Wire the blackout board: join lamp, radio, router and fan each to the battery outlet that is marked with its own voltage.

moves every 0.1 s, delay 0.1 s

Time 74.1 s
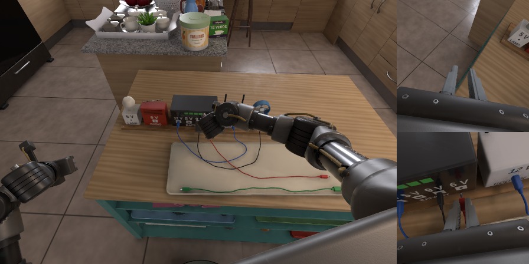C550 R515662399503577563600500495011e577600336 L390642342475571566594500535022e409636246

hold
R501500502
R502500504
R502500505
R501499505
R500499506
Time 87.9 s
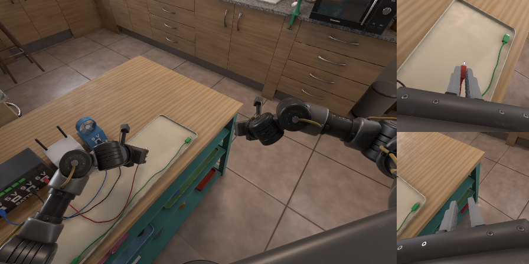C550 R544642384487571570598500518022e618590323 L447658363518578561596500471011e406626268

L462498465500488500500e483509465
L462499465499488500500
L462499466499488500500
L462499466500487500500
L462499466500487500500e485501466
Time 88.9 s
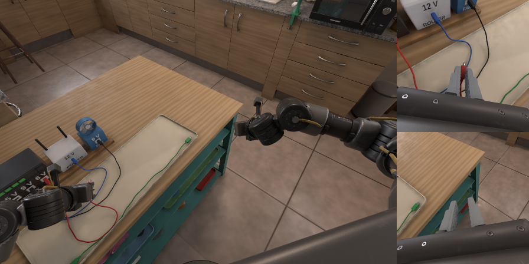C550 R544642384487571570598500518022e618590323 L405657327489578562599500517011e388629231

L461500468500487500500
L460501468500487500500
L460501468500488500500e490488463
L459500468500488500500e492488464
L459501468500487501500
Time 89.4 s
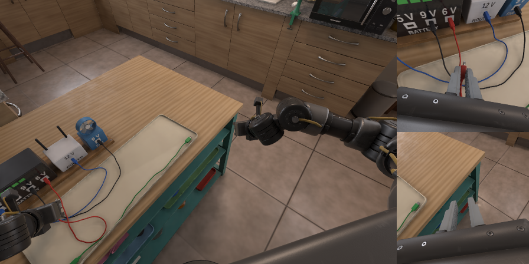C550 R544642384487571570598500518022e618590323 L384657309476578558592499539011e380623211

L459502470500487501500
L458502471500487500500
L458502472500488500500
L457503472499488501500e499488476
L457503473499488501500e501491480
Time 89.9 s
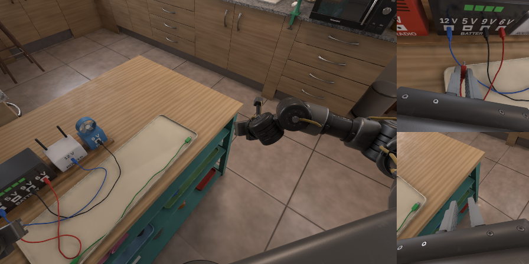C550 R544641384487571570598500518022e618590323 L362658293463578551581500559011e376615194

L457503476500487500500
L457504480500488500500
L458505485500489501500
L461505490500491501500
L467505495500493500500
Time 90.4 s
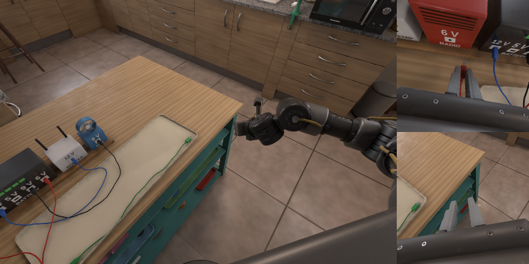C550 R544642384487571570598500518022e618590323 L339660283453578542566500575011e376610187

L474504499500495500500
L484503501e499503506
L491502502500499500500e501503504
L496501501500499500500e500501502
hold
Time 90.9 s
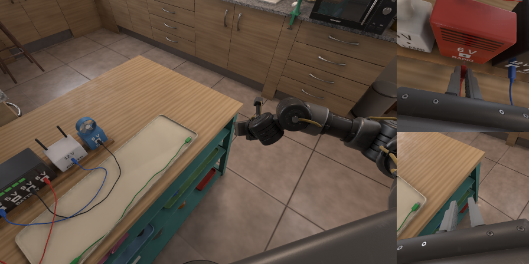C550 R544642384487571570598500518022e618590323 L329662283450578539561500579011e374610189

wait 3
L499500500
L498500501
L497500501
L497500501
L496500502
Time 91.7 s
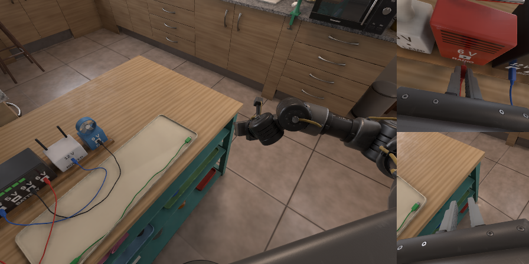C550 R544642384488571570598500518022e618590323 L328662283450578539561500579011e373610190

L496499503
L496499503
L496500503
L495500504
L495500504
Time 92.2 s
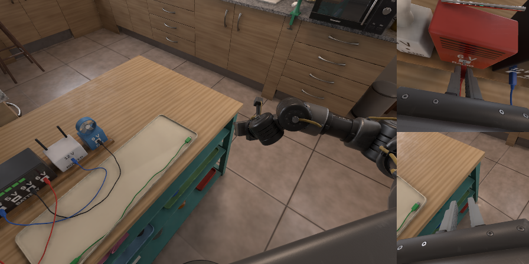C550 R544642384487571570598500518022e618590323 L326662284450578538561500579011e372610192

L494500505
L493500506
L492500506
L491500506
L492500506501500501500
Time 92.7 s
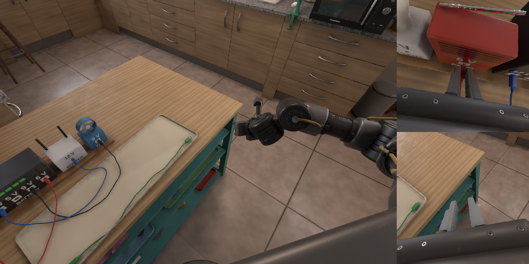C550 R544641384487571570598500518022e618590323 L324662286451578538561500579011e371610195

L499501501500500500500
hold
hold
hold
hold
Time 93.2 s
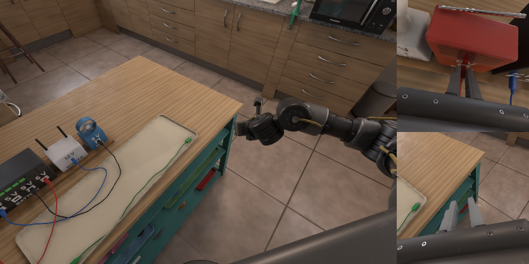C550 R544642384487571570598500518022e618590323 L324662286451578538561500579011e371609194

hold
L500500501501500501500
L501500500
hold
hold
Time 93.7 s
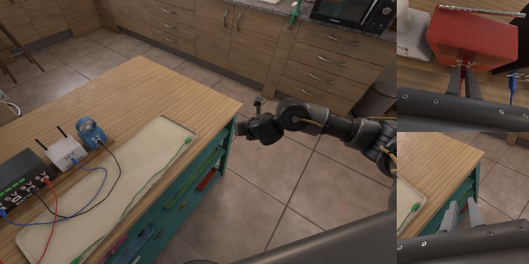C550 R544642384488571570598500518022e618590323 L324662285450578538561500579011e372609193

hold
hold
L501500500500501500511
hold
hold
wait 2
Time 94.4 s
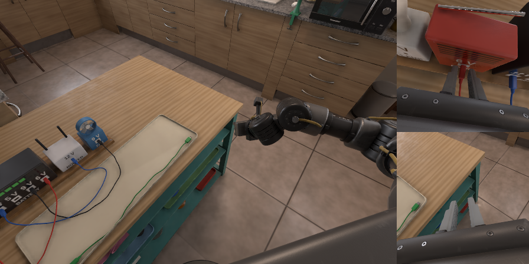C550 R544642384488571570598500518022e618590323 L324662285450578539562501579022e372609193

L500500500
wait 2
L501497499
L503494498
L507491497
L512488496500500500504
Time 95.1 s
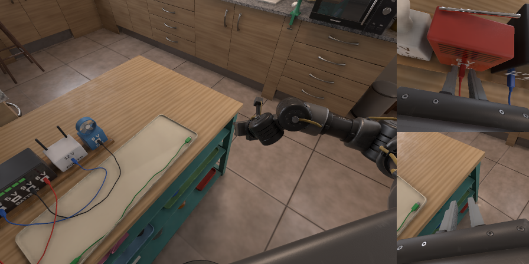C550 R544642384488571570598500518022e618590323 L325661285450578539562500579022e371609193

L520485497500502500500
L527484501500504500505
L534486507500507500500
L539489513500509499500e498502508
L542491518500510499500e497504515
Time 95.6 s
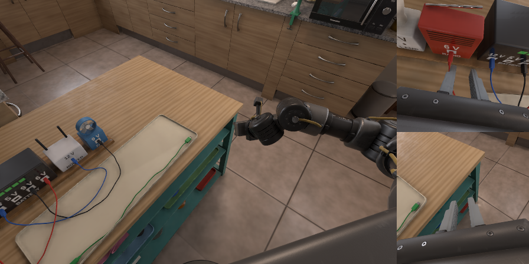C550 R544642384488571570598500518022e618590323 L339653286453577543568500574027e371608191

L543493522500511500500e496504520
L544495524500512500500e495503524
L545495525500512499500
L544495526500512499500e485493533
L542496527500512500500e480484537
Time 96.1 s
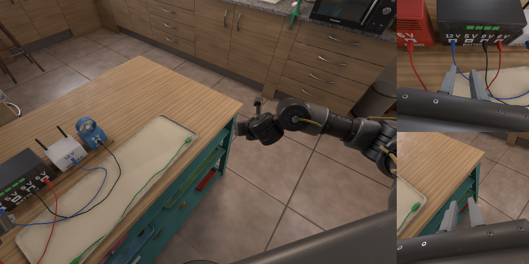C550 R544641384488571570598500518022e618590323 L362649298463577551581500558027e369610201

L542497527500512500500e481482540
L543498527500512499500e486485544
L542498528499512499500e491490547
L542498528500512499500e497492547
L543498528500512499500e500493547
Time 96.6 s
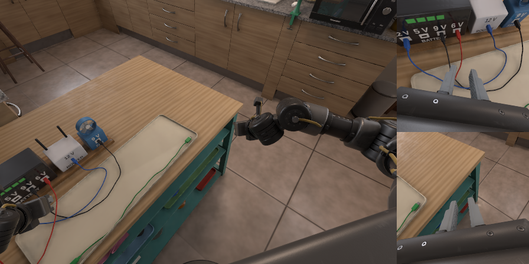C550 R544642384488571570598500518022e618590323 L385648313474577558592501540027e361604223

L542499528500511499500e501492547
L542499529500512499500e504490547
L541499528500512500500e507492544
L541499528500512500500e513498539
L542500529500511499500e519506534
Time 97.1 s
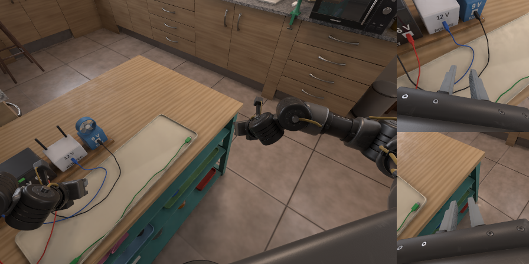C550 R544641384488571570598500518022e618590323 L407647328487577562598501519027e362600248

L542500529500511499500e523511531
L541500529500512500500
L541501529500512500500
L541501529500512500500
L540501529500511500500
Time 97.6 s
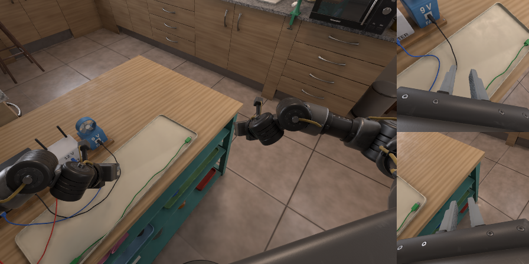C550 R544642384488571570598500518022e618590323 L429648343501578563600500498027e374604265

L541502529500511499500
L540503529501512499500
L540503530501512500500
L540504530500511500500
L540504530500511500500
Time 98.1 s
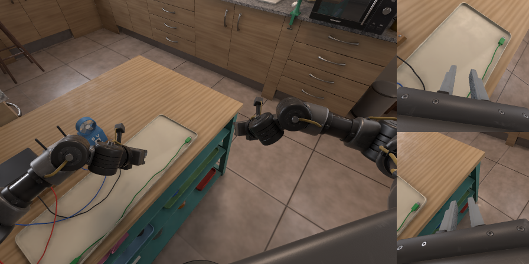C550 R544641384488571570598500518022e618590323 L451650359514578561597500477027e388606279

L540506530500512500500
L540507529501512500500
L539508529501511499500
L537509528500511499500
L535512527500511500500
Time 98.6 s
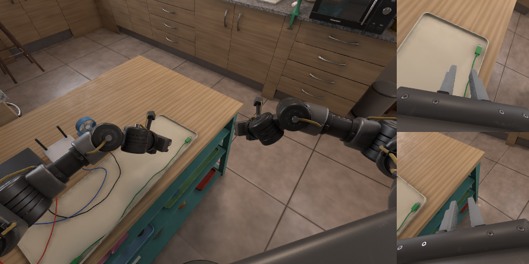C550 R544642384488571570598500518022e618590323 L472654375527578557590500457027e404604292

L532515525500510500500
L526516520501508499500
L519515515501507500500
L511512509500505500500
L505509504
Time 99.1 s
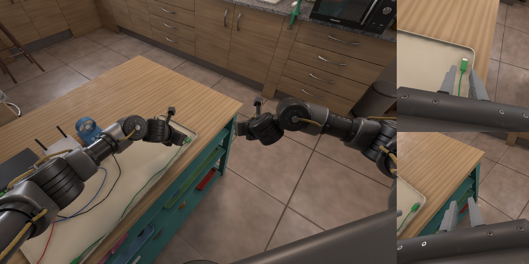C550 R544642384488571570598500518022e618590323 L487661386536578552582500443027e421599301

hold
hold
L500500500
hold
hold
L500504504
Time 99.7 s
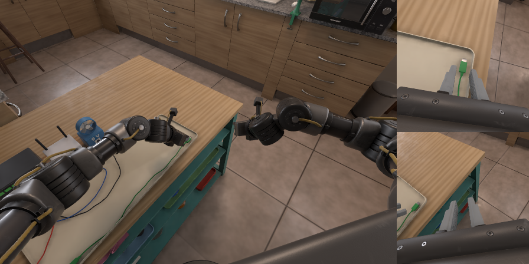C550 R544642384488571570598500518022e618590323 L487663387536578551582500442027e424599302

L500508509
L500510513
L499511515
L500510511
L500508506501500500500
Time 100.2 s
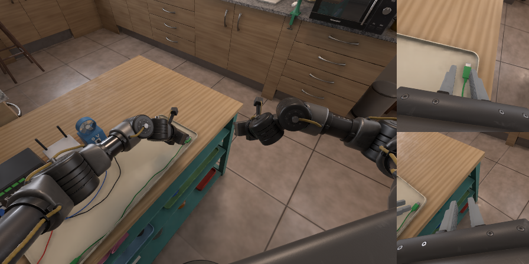C550 R544642384488571570598500518022e618590323 L487667392536578551582500442027e431597304

L499506502
L498505500
L499502500
L499501501
L496501503
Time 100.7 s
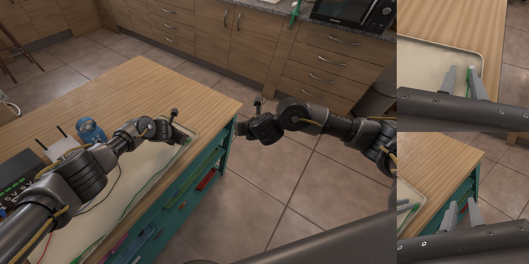C550 R544641384488571570598500518022e618590323 L487670394537577552582500442027e435597305

L494501504
L493500505
L495500504
L497496501
L500492498
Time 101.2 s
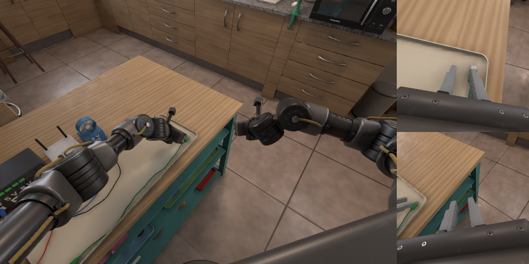C550 R544642384488571570598500518022e618590323 L485670395537577552582500442027e436595306

L501492491
L502493485
L503495483
L503496486
L502498492
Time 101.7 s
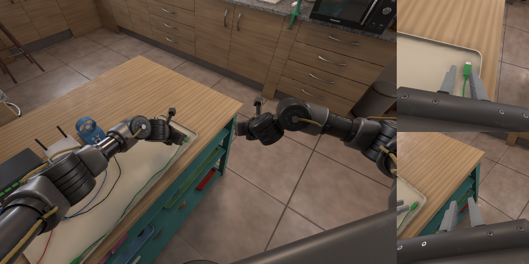C550 R544641384487571570598500518022e618590323 L486667390536577552582500442027e427598303

L501499497
hold
hold
L502501502
L504503504
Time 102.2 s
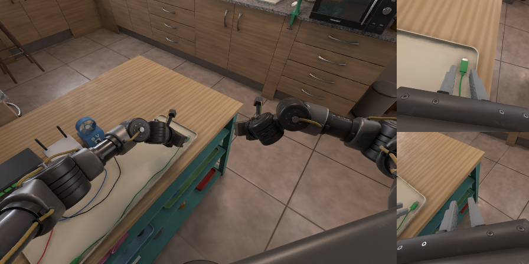C550 R544642384487571570598500518022e618590323 L486666388536577552582500442027e425599302

L506506506500499500500
L507509508500498500500
L506510506
L503510503
L501507501
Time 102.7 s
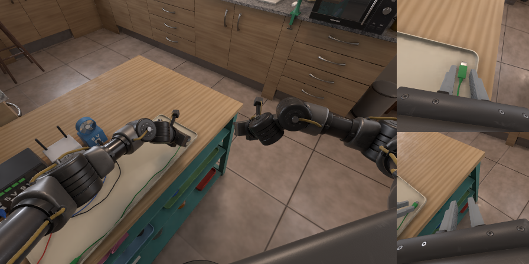C550 R544642384488571570598500518022e618590323 L489670391536578552582500443027e432598303

L500504500
L499502500
L500501500
hold
L500500500500500500473
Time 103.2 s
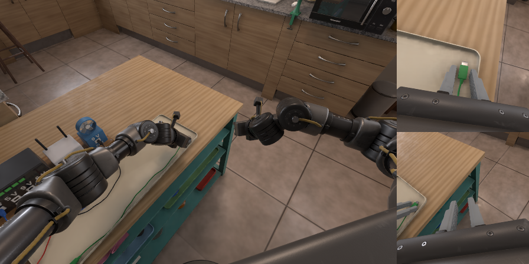C550 R544642384487571570598500518022e618590323 L489672392536577552583500444027e435599303

hold
hold
hold
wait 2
L500497500
L499494499
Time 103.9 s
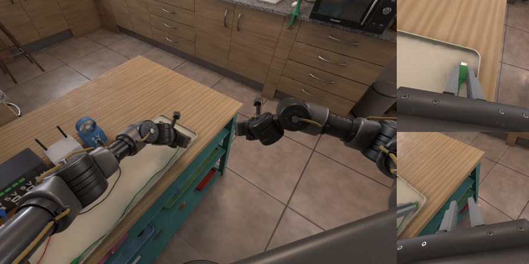C550 R544642384487571570598500518022e618590323 L489672392536578552583500444016e435599303

L496489497500499500500
L493485494500497500500e482506496
L487482489499494500500
L479482483500492500500
L471484478500490500500
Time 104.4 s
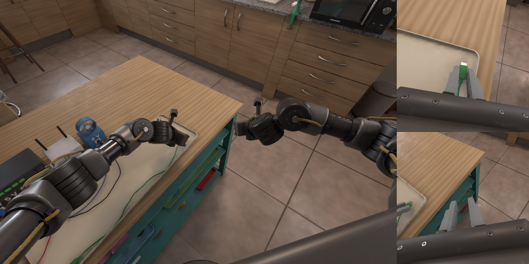C550 R544642384487571570598500518022e618590323 L486666389533578553585500448016e426601301

L466488473500488500500
L463491471500487500500
L462494469499487500500
L461494469500486500500
L460496469500486500500
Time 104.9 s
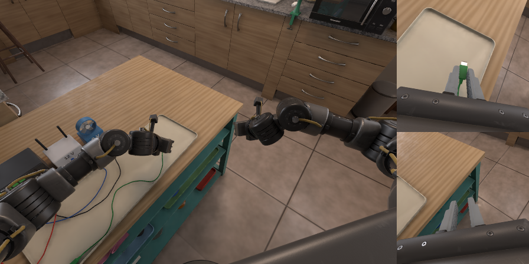C550 R544642384487571570598500518022e618590323 L469659375521578559594500467016e406607290

L460497470499487500500e473511471
L459498470499486500500
L458498469500486500500
L459499470500486500500
L459499470500486500500
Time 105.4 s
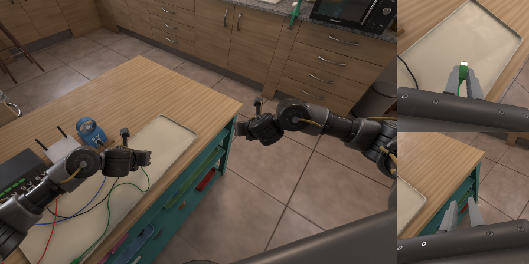C550 R544642384487571570598500518022e618590323 L447657359505578563600500492016e390612275

L459500470499486500500
L458500471499486500500
L458500471500486500500
L458501472500486500500
L458501472499486500500
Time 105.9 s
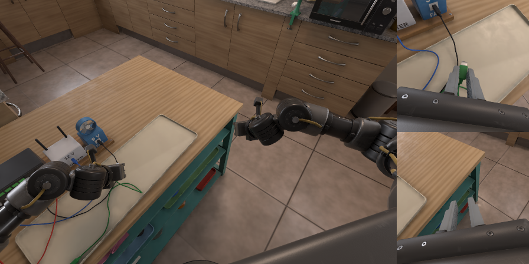C550 R544642384487571570598500518022e618590323 L425657343490577562599499517016e380614260

L457501473499486500500
L458502473499486501500e489501477
L457503474500486501500e488498475
L456503474500486500500
L455503475500486500500
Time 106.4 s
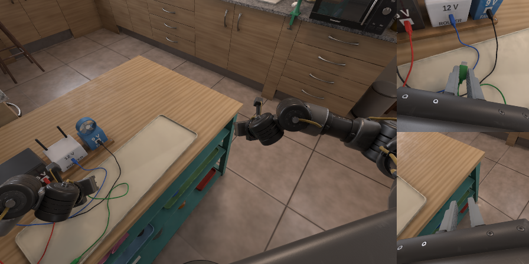C550 R544642384487571570598500518022e618590323 L402657329474578558591500541016e372613246

L456503476499486500500
L455503478499486500500
L455504480500487500500
L455505482500487500500
L455504484500487501500
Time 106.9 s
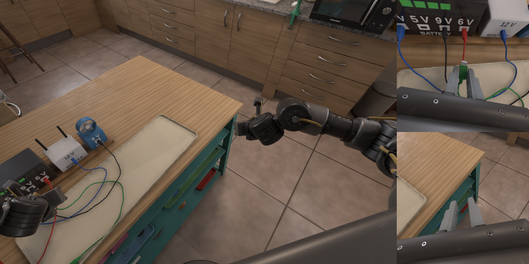C550 R544642384487571570598500518022e618590323 L378658316461578549578500563016e363606233

L458504490500489500500
L461505495500490500500
L468505499500493500500
L475504501500495501500
L484503502
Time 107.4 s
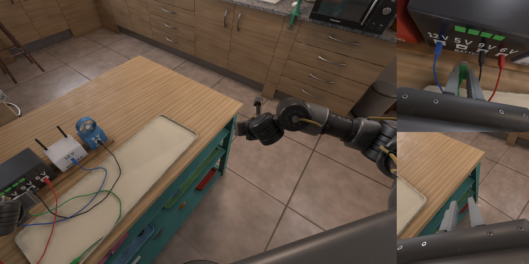C550 R544642384487571570598500518022e618590323 L357661312452578540564500577016e358599226

L491502502500499500500
hold
L499500501
hold
hold
